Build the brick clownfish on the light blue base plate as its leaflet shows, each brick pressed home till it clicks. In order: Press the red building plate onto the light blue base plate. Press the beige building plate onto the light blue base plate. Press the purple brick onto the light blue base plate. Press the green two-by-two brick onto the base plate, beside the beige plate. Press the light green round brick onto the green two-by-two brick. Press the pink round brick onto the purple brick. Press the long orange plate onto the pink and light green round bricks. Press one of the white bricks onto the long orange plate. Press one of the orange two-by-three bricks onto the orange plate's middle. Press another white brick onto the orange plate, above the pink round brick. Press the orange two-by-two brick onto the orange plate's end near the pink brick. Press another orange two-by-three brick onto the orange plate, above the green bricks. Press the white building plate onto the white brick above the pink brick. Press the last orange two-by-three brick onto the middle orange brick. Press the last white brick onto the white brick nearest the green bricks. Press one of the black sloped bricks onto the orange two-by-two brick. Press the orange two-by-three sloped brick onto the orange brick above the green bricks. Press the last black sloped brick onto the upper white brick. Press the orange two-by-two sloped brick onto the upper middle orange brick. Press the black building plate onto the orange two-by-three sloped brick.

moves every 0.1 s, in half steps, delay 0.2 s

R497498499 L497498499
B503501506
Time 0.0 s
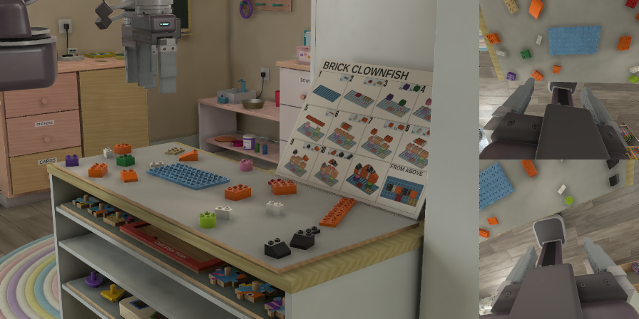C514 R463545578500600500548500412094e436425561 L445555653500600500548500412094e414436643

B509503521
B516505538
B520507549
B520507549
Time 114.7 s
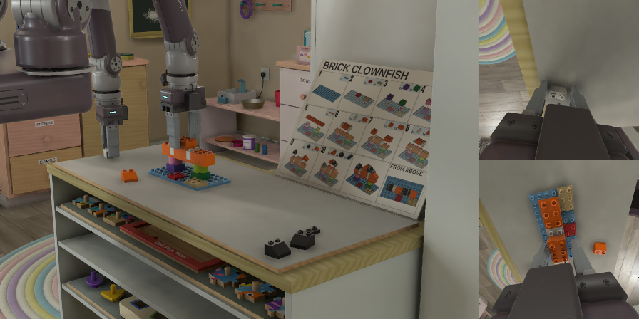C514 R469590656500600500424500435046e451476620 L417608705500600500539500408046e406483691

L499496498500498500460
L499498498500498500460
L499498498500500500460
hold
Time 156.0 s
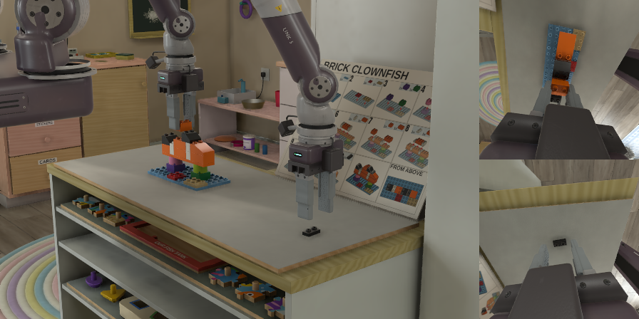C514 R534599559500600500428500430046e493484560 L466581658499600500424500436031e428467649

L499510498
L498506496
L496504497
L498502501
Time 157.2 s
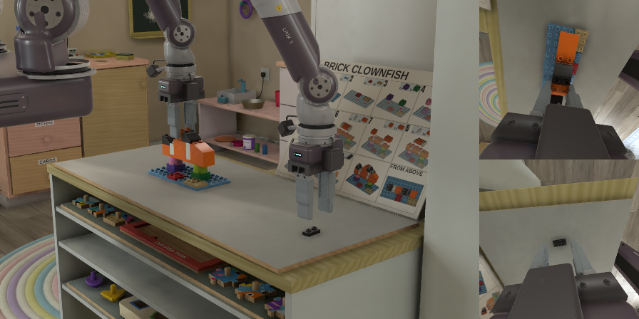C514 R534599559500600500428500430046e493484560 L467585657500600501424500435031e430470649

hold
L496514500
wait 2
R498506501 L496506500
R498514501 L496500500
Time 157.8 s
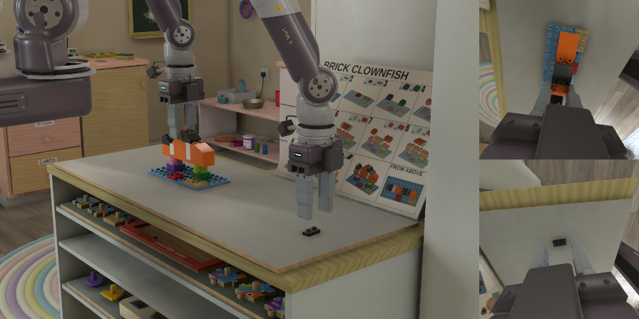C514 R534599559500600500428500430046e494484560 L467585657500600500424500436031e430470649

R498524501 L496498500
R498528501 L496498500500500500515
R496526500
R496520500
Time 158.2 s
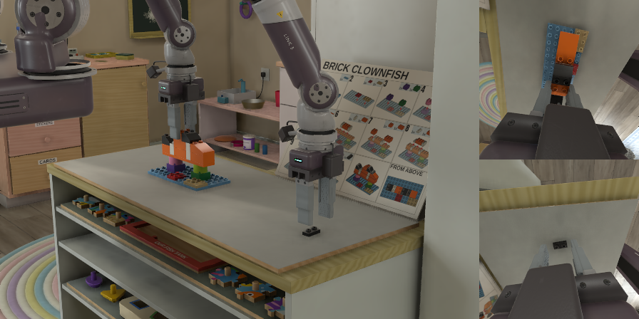C514 R534603559500600500428500430046e495489560 L467585657500600500424500435031e430470649

R497514499
R498508501
hold
hold
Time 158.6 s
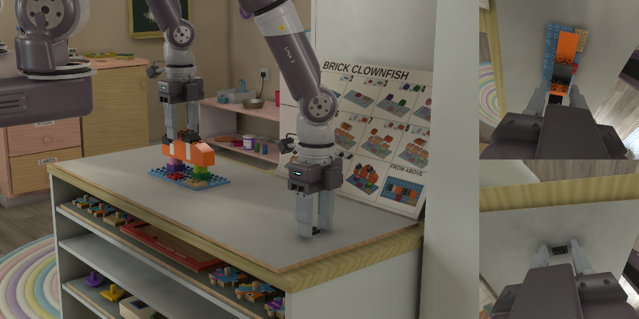C514 R534608559500600500428500430046e495492560 L467585657500600500424500435046e430470649

R497496499500500500460
R497498499500500500460
R498498501500500500460
R498498501500500500490
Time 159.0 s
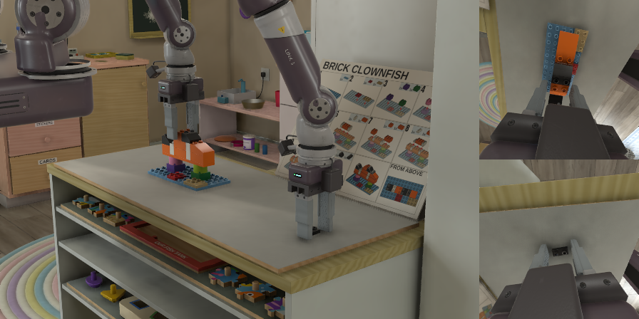C514 R534608559500600500428500430031e495492560 L467585657500600500424500435046e430470649

R498498501502500499490
R498498501502500499490
hold
R497498499
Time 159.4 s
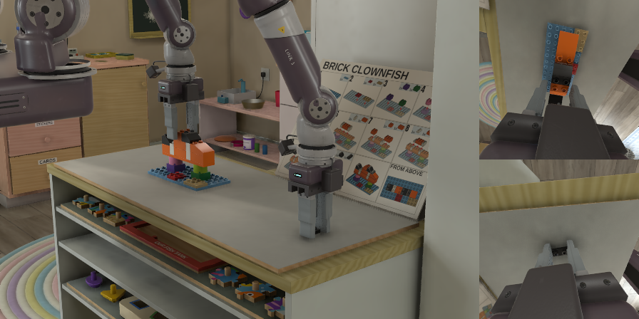C514 R534608559500600501428500430031e495492559 L467585657500600500424500435046e430470649

hold
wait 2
R490486512 L495486503
R480470527 L488470508
R463446551 L470456526
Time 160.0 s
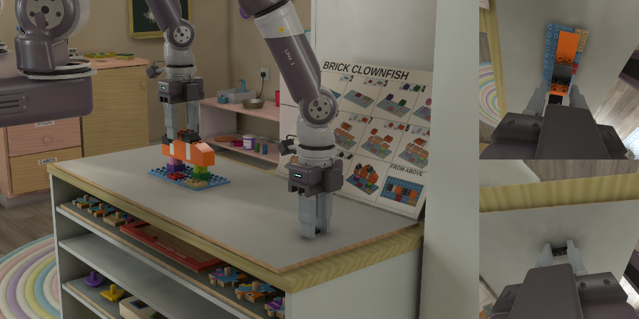C514 R533607560500600501428501430031e495491560 L467584657500600500424500435046e429469649

R449424574500502500500 L448454543
R435414596 L424468563
R426416609499502503500 L409486578
R424432613499504503500 L408496580
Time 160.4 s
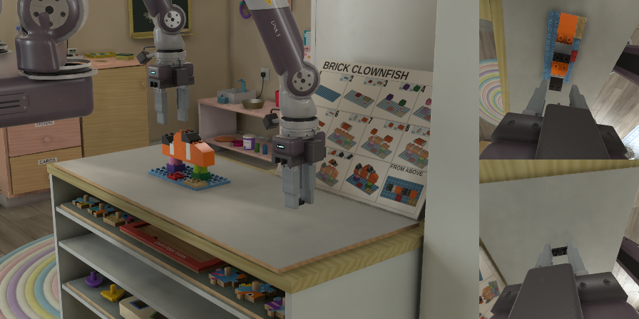C514 R524593575501600500428501431031e488475570 L457576666500600500424500436046e421460654

R424454614 L419498571
R424476614504502503500 L439498549
R424490613504502503500 L461498530
R424498613503504501500 L482500513
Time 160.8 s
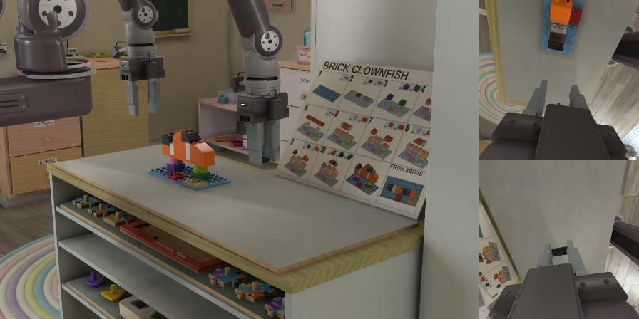C514 R508582600501600499426500432031e476465585 L440576680500600499424500435046e412457663

R422500614
R423500615501502502500 L498498501
R425498612502504504500
R432498602
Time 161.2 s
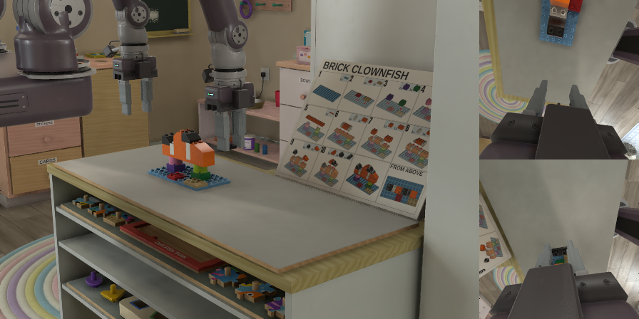C514 R492582624501600499425500434031e465465600 L438576682500600500424500435046e411457665

R442498586503502501500
R458500560
R475500536
R488498517
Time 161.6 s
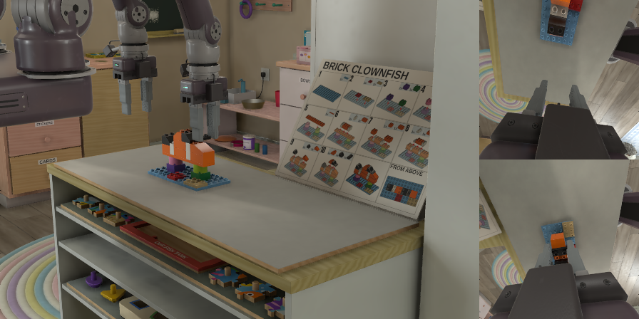C514 R480582643500600499424500435031e457468610 L438576683500600500424500435046e411456665

hold
hold
R499500498
hold
hold
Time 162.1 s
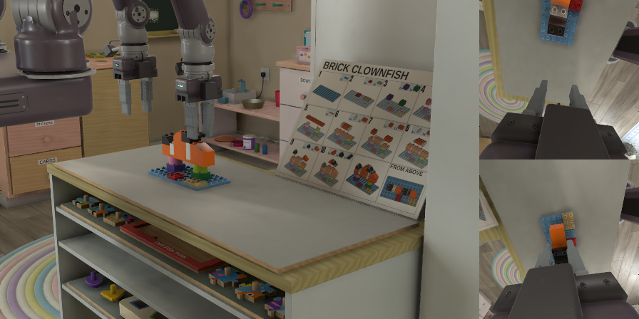C514 R479582645500600500424500435031e456468611 L438576682500600500424500435046e411456665

hold
R500498496
L500498496
hold
L499498498
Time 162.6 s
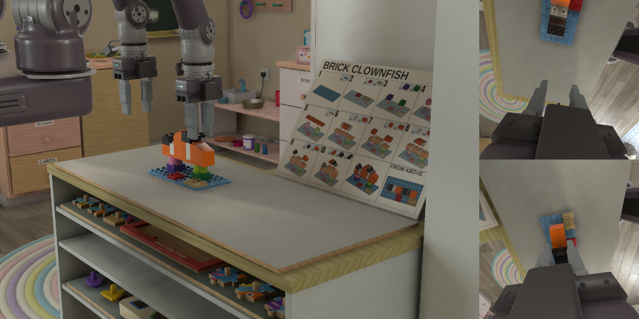C514 R479582645500600500424500435031e456468611 L438576682500600500424500435046e411456665

hold
R498502501
R498506501
R498506501
R497506499
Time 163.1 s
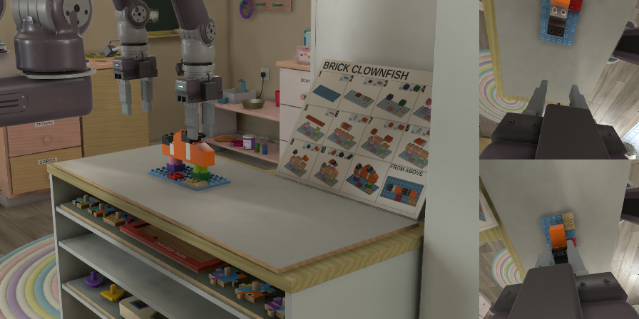C514 R479583645500600500424500435031e457469612 L438576682500600500424500435046e411456665

R497504499
R498504501
hold
R496502497
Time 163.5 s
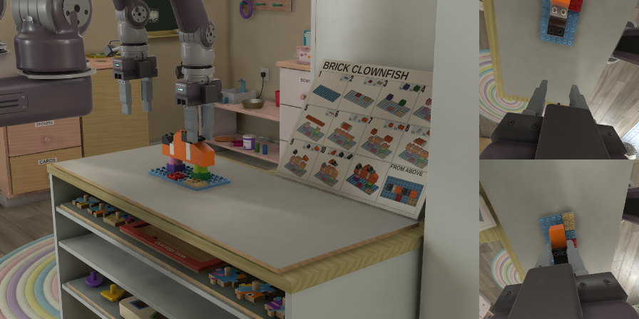C514 R479584645500600500424500435031e457470612 L438576682500600500424500435046e411456665

hold
R498502496
R499506498
R499512498
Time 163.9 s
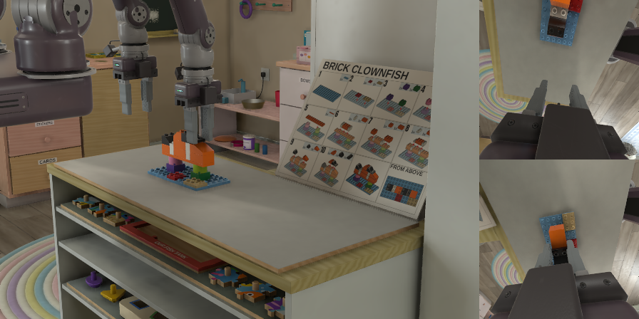C514 R478585645500600500424500435031e457470612 L438576682500600500424500435046e411456665

R499512498
hold
hold
R499504498
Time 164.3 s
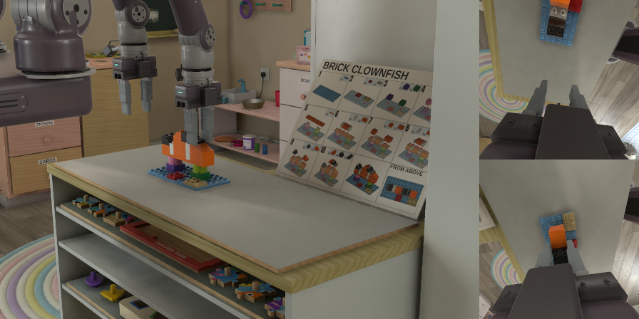C514 R478585645500600500424500435031e457471613 L438576682500600500424500435046e411457665

R499500498500500500515
R499498498
hold
hold
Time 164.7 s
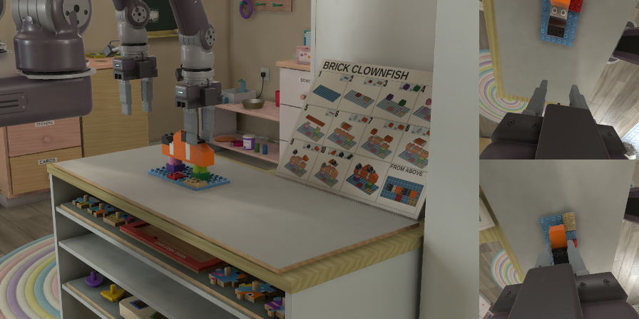C514 R479586645500600500424500435046e457471612 L438576682500600500424500435046e411457665

R498496496 L496496497
R499486494 L488488497
R498470487 L475476499
R497446466 L457458499
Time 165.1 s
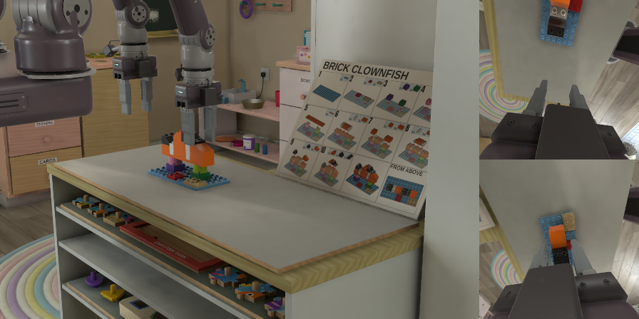C514 R479584645500600500424500435046e457470612 L437575682500600500424500435046e410456664

R494426438 L445444496
R490414407 L451450495
R489410385 L467466496
R492416384 L483484497
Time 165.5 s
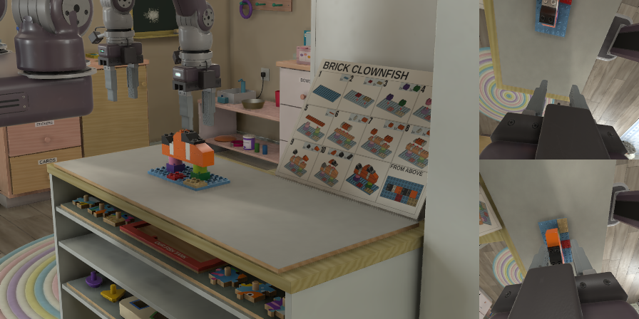C514 R477570633500600501424501435046e453456600 L427565682500600500424500436046e401447661

R494424396
R496446427
R495468453
R496486478
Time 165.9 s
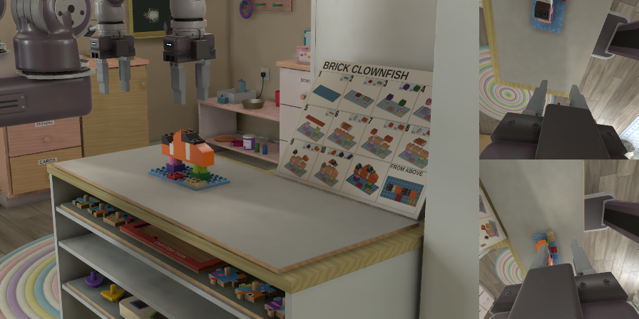C514 R476554612500600501424501435046e446442582 L426563682500600500424500435046e399445661

hold
hold
hold
hold
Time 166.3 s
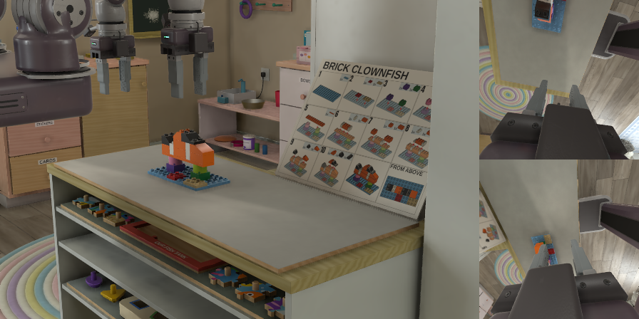C514 R475553609500600500424500435046e445441580 L426563682500600500424500435046e399445661

hold
hold
hold
hold
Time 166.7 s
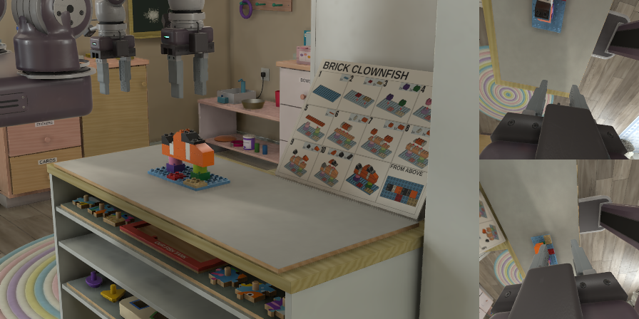C514 R475553609500600500424500435046e445441580 L425563682500600500424500435046e399445661

hold
hold
hold
hold
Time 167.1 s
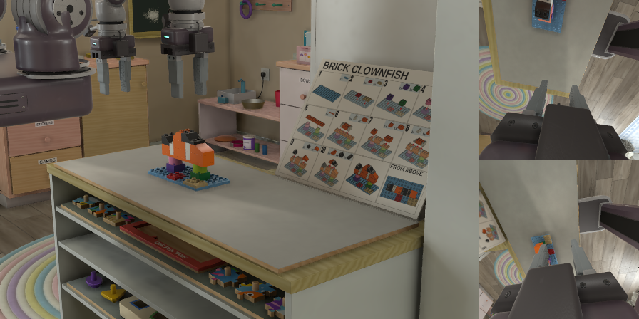C514 R476553609500600500424500435046e445441580 L426563682500600500424500435046e399445661

done
